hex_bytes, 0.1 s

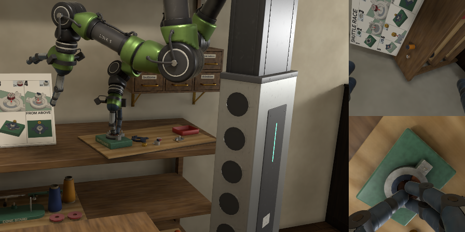R -217 445 1587, 1 100 7, 15 -7 99, 0, tips 0 -6 145, 12 6 147, -12 4 146. L -388 202 1237, -61 64 46, 51 77 -39, 126, tips 0 75 145, 12 -74 147, -12 -74 147. Base. Camera 512, 1 23 97, 100 -5 0

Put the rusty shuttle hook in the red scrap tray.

7FD8017F1800800800FFF800800800800800800800800800800800800800800800000800800800800800800800800800800800800
